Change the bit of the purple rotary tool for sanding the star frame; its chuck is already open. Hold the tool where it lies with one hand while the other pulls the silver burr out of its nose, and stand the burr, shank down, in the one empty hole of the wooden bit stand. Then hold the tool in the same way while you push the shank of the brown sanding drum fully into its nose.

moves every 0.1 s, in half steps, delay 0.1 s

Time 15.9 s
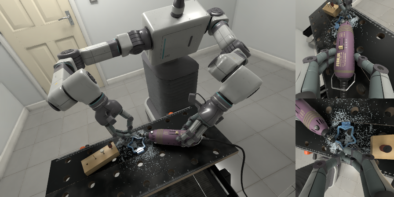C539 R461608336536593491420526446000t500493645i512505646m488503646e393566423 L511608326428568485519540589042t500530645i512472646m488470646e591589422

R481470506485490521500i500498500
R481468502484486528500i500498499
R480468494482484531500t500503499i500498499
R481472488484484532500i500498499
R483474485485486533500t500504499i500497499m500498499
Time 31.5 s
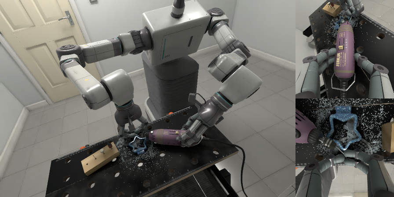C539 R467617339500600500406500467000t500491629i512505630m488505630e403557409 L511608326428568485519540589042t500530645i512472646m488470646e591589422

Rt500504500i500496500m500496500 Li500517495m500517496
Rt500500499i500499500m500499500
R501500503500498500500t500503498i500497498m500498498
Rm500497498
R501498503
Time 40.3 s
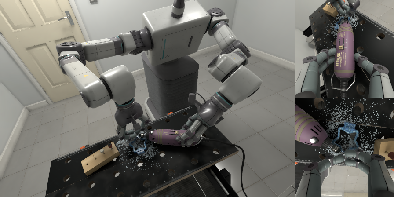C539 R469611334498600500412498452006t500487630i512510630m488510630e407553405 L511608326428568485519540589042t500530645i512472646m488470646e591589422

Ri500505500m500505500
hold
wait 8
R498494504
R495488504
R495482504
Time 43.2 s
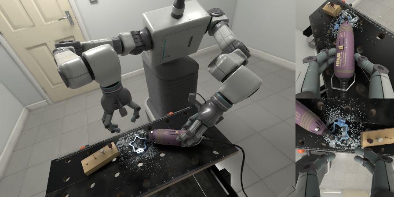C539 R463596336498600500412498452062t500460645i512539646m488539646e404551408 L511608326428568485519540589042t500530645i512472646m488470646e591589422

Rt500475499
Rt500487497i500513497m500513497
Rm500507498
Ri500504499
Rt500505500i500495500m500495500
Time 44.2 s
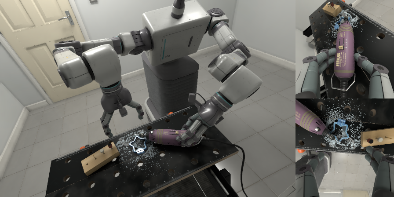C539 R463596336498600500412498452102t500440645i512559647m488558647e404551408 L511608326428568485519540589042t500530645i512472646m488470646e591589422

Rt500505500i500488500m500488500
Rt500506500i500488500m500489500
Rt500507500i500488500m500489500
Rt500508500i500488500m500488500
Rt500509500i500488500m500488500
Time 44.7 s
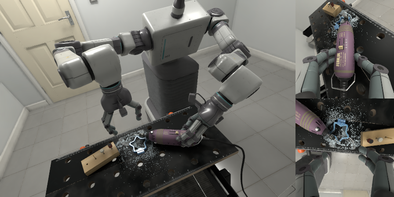C539 R463596336498600500412498452076t500449646i512541647m488542647e404551408 L511608326428568485519540589042t500530645i512472646m488470646e591589422

Rt500509500i500488500m500488500
Rt500509500i500488500m500488500
Rt500509500i500488500m500488500
Rt500512500i500488500m500487500
Rt500512500i500493500m500489500
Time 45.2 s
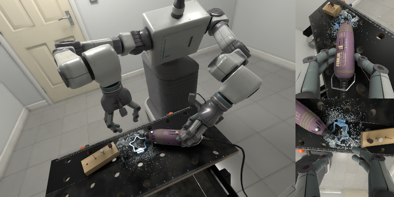C539 R463596336498600500412498452045t500462646i512523647m488524647e404551408 L511608326428568485519540589042t500530645i512472646m488470646e591589422

Rt500512500i500494500m500494500
Rt500513500i500496500m500496500
Ri500499500m500499500
Rt500503499i500496499m500496499
Rt500502500i500499500m500499500
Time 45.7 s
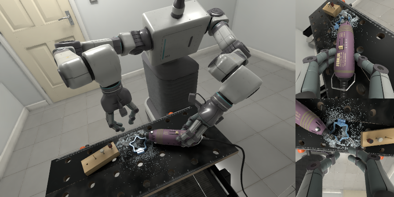C539 R463596336498600500412498452019t500480646i512516647m488515647e404551408 L511608326428568485519540589042t500530645i512472646m488470646e591589422

Rt500502499m500499499
Rt500506499i500497499m500498499
Rt500504500i500500499m500501500
Rt500502499i500498499m500499499
Rt500500501i500501501m500502501
Ri500501501
R501498503499500497500
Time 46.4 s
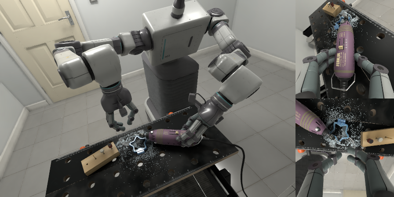C539 R463596336498600500412498452013t500484645i512514646m488514646e404551408 L511608326428568485519540589042t500530645i512472646m488470646e591589422

R504502502497498492500
R504510502496498482500
R505516503493498474500
R505520503491498469500
R506520501492496467500
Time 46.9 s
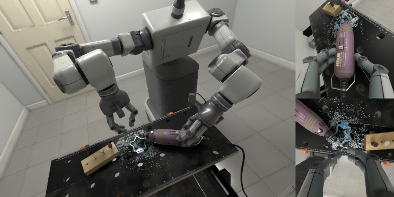C539 R464599335512599497414509450014t500484646i512514647m488515647e401555411 L511608326428568485519540590042t500530645i512472646m488470646e591589422

R506520501493496470500
R505516503493496474500
R505512503495498479500
R504508502497498485500
R504504502498498490500
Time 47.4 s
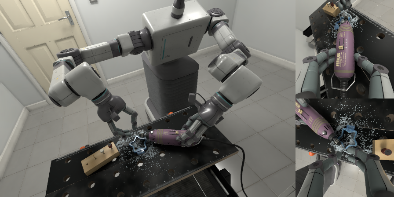C539 R465604335535593493419526447014t500484646i512514647m488515647e395563418 L511608326428568485519540589042t500530645i512472646m488470646e591589422

hold
hold
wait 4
R504502502
R508508502
R511512501
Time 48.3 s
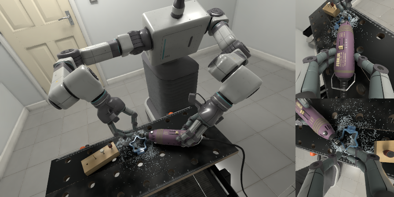C539 R466605335538592493421529446014t500484646i512514647m488515647e395564419 L511608326428568485519540589042t500530645i512472646m488470646e591589422

R511512501500502500500
R508508502
R505506503
hold
hold
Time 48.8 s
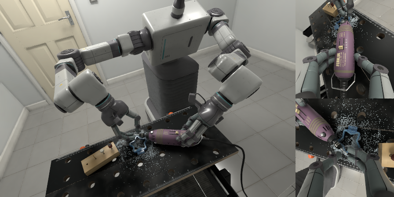C539 R468609335538592493420529447014t500484646i512514647m488515647e395564419 L511608326428568485519540589042t500530645i512472646m488470646e591589422

hold
hold
hold
hold
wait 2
Rt500506500i500495500m500494500
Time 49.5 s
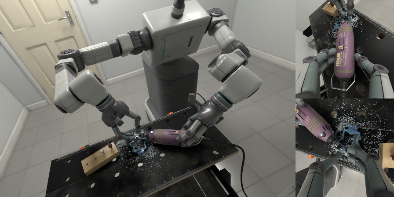C539 R468609335538592493420529447014t500484646i512514647m488515647e395564419 L511608326428568485519540589042t500530645i512472646m488470646e591589422

hold
Rt500506500i500495500m500494500
Rt500506500i500495500m500494500 Lt500477492m500517497
Rt500506500i500495500m500494500
Rt500502500i500497500m500498500
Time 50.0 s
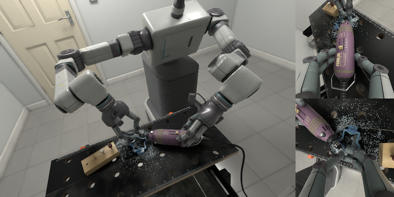C539 R468609335538592493420529447000t500492646i512509647m488508647e395564419 L511608326428568485519540589042t500530645i512472646m488470647e591589422

Rt500503498i500497499m500497499
Rt500506496i500495497m500496497
hold
Rt500507497i500495498m500496498
hold
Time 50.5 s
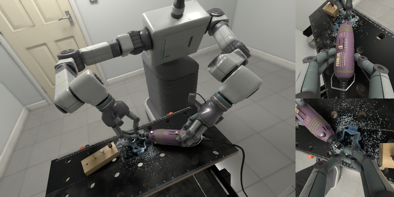C539 R468609335538592493420529447000t500494645i512506646m488503645e395564419 L511608326428568484519540590042t500530645i512472646m488470647e591589422

Rt500506498
hold
R499496502
R498496504
R496496503
R495496504
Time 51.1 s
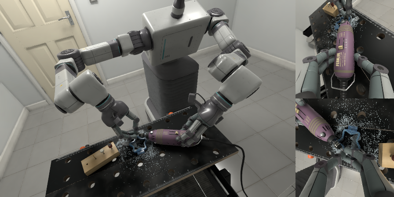C539 R468609335538592493420529447000t500495645i512506646m488503646e395564419 L511608326428568484519540590042t500530645i512472646m488470647e591589422

R495496504
R495496504
R496496503
hold
R498496504
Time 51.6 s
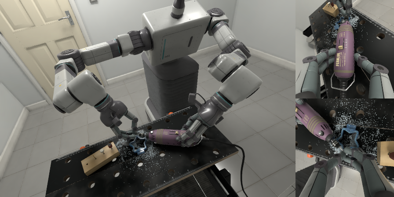C539 R466609335538592493420529447000t500495645i512506646m488503646e395565419 L511608326428568484519540590042t500530645i512472646m488470647e591589422

hold
hold
hold
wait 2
R504494502
hold
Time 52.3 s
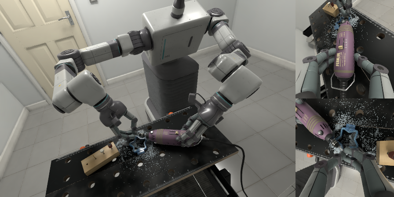C539 R466609335538592493420529447000t500495645i512507646m488504646e394565420 L511608326428568484519540590042t500530645i512472646m488470647e591589422

hold
hold
hold
R498496504
R495496504t500504498
R495496504
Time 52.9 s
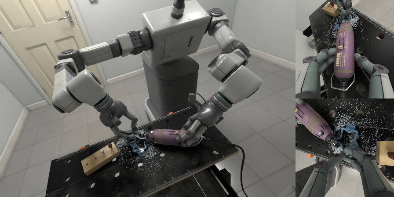C539 R466609335538592493420529447000t500495645i512507646m488504646e394565420 L511608326428568484519540590042t500530645i512472646m488470647e591589422

R494496504
R493496505
R490496506
R488496505 Lt500478493m500518495
R484494505499498502500
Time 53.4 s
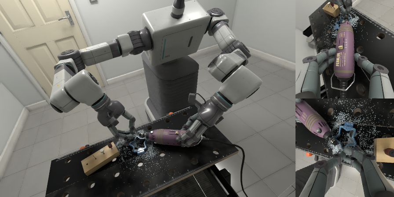C539 R464609335538592493420529447000t500495645i512506646m488503646e394566421 L511608326428568484519540590042t500530645i512472646m488470647e591589422

R480490508495498504500
R482484509493496510500
R485478508488494514500
R484472505485490520500
R479470505483488525500
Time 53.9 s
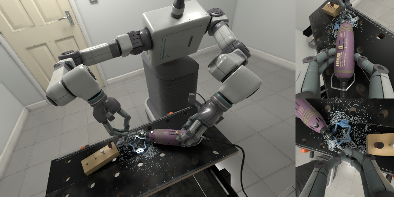C539 R459606336532594488420519443000t500495645i512506646m488503646e392567423 L511608326428568485519540589042t500530645i512472646m488470647e591589422

R480468499483486529500
R481470493484484532500
R483472485485484533500
R483474480485486533500
R484474478485486533500
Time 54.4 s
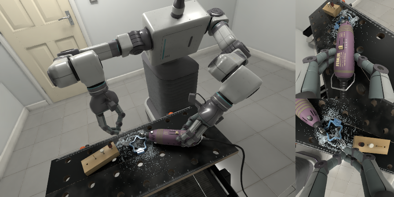C539 R453600333509597476428489432000t500495645i512506646m488503646e393565422 L511608326428568485519540589042t500530645i512472646m488470647e591589422

R483476480487484534500
R483478480487484534500
R483480480487486534500
R483482480489486535500e512486477
R481484479491486536500
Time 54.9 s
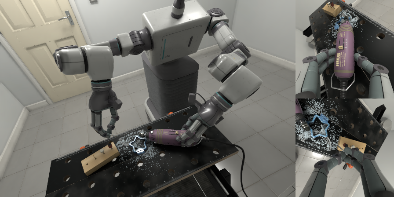C539 R448595327484592464445462426000t500495645i512506646m488503646e396559418 L511608326428568485519540589042t500530645i512472646m488470647e591589422

R481488479491486536500
R479488480491488536500
R478492482492488537500
R478494482494490538500
R478498482496490538500
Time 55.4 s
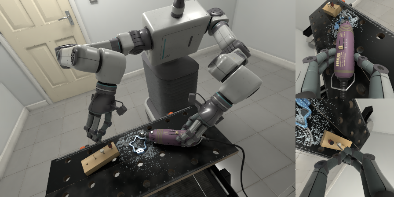C539 R442593321461580454469442425000t500495645i512506646m488503646e398557415 L511608326428568485519540589042t500530645i512472646m488470647e591589422

R478500482496490538500
R476502481497490537500
R475502483499492538500
R475502483498492539500
R477502484498492539500
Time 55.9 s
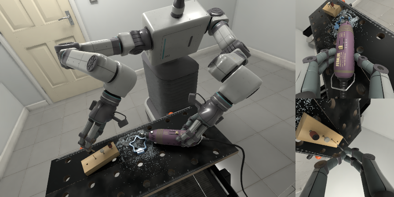C539 R435594315441562448497434425000t500495645i512506646m488503646e401554412 L511608326428568484519540589042t500530645i512472646m488470647e591589422

R479502485499492533500
R483502489498494526500
R486500493499496520500e508502488
R491498495499496515500
hold
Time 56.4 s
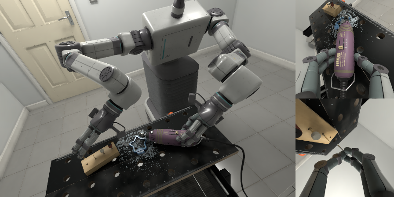C539 R430595311431545444517435426000t500495645i512506646m488503646e403553410 L511608326428568485519540589042t500530645i512472646m488470647e591589422

R499496502
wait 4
R501496503
hold
hold
R501506503
R501516503502500501500
R499524502
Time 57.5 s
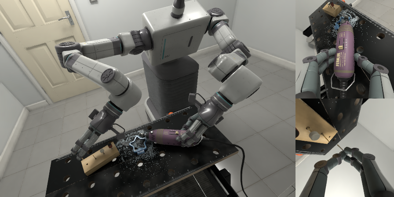C539 R430595310430544443519435427000t500495645i512506646m488503646e403554409 L511608326428568484519540589042t500530645i512472646m488470647e591589422

R499522502502500501500
R501516503
R501510503
R501504503
hold
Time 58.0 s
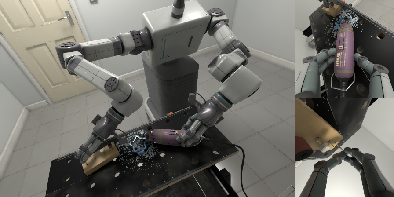C539 R430601310430544444520436426000t500495645i512506646m488503646e404554408 L511608326428568485519540589042t500530645i512472646m488470647e591589422

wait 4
R501496503
hold
R501498503
hold
R501498503
R501498503
R501500503
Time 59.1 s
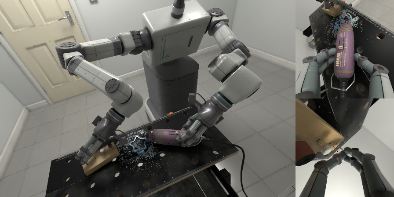C539 R430602310430544444520436426000t500495645i512506646m488503646e404554408 L511608326428568485519540589042t500530645i512472646m488470647e591589422

hold
R501498503
R501498503
R501500503
R500502504
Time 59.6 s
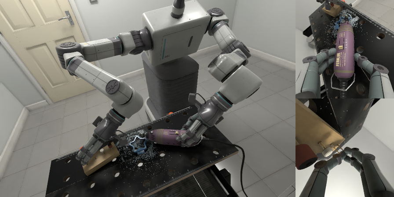C539 R430603310430544444520436426000t500495645i512506646m488503646e404554408 L511608326428568485519540589042t500530645i512472646m488470647e591589422

R500502504
R501504503
R501504503
R501504503
R501502503
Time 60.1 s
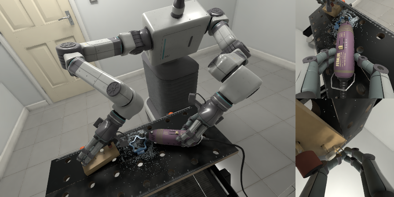C539 R430605310430544444520436426000t500495645i512506646m488503646e404554407 L511608326428568485519540589042t500530645i512472646m488470647e591589422

hold
hold
hold
Rt500502499i500498499m500499500
Rt500499500i500499500m500499500
Ri500501500m500501500
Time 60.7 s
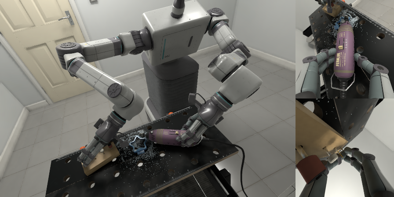C539 R430606310430544444520436426000t500495645i512507646m488504646e404554407 L511608326428568485519540589042t500530645i512472646m488470647e591589422

Rt500499500i500502500m500502500
Rt500498500i500503500m500503500
Rt500497500i500503500m500503500
Rt500490500i500509500m500509500
Rt500486500i500513500m500514501
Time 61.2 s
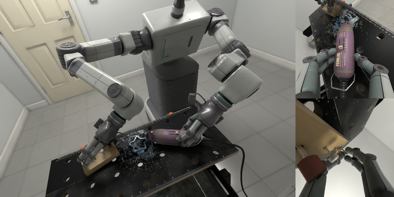C539 R430605310430544444520436426000t500492645i512509647m488506646e404554407 L511608326428568485519540589042t500530645i512472646m488470647e591589422

Ri500510500m500513501
Lm500519494
Rt500494501
Rt500494501
hold
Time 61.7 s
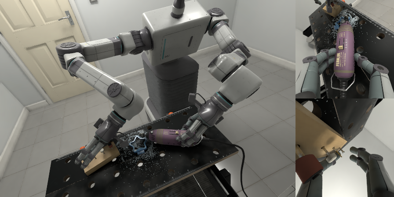C539 R430605310430544444520436426022t500481644i512521647m488520647e404554407 L511608326428568484519540589042t500530645i512472646m488470647e591589422

R500498504t500493502
R500496504
Rt500493502
R500496504t500493502
R500494504
